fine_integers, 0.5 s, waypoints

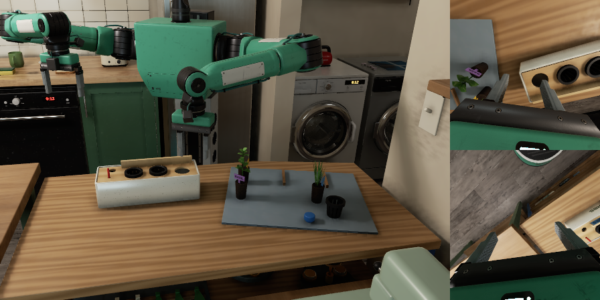R 525 -226 271, 0 0 -100, 0 100 0, 110. L 621 249 157, 0 0 -100, 1 -100 0, 60. Base. Camera 1609 607 643, -88 -24 -41, -27 96 2
52496,-22600,27050,2,-31396,-12,11000,62101,24895,15749,31384,131,59,6032,0,0,0

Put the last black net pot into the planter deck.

52496,-22550,27070,1,-31396,13,11000,60903,44573,15865,31111,4111,73,6032,7,-16,-4
